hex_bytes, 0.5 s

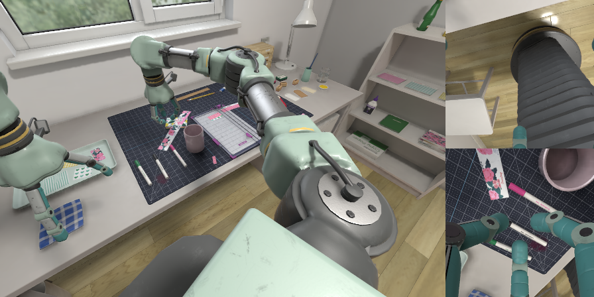R -211 420 586, -1 99 13, 58 11 -81, 26, tips 0 -21 147, 18 11 147, -18 11 147. L -315 345 205, 0 100 0, 62 0 78, 142, tips 0 82 147, 71 -41 147, -71 -41 147. Camera 612, 0 71 71, 100 0 0

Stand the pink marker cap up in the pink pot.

7477A7BEF8038107FFD04800800800800800800800800800800800800800800800000800800800800800800800800800
